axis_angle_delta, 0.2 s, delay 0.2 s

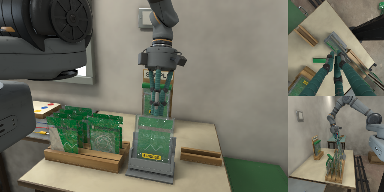R 427 -272 990, -26 0 -97, -96 3 26, 12. Camera -135 -344 1233, 93 19 -32, 21 -98 2

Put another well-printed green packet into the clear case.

position: -0.1 4.0 2.5; rotation: -0.01 -1.00 -0.01 3.1; gripper: 2.9
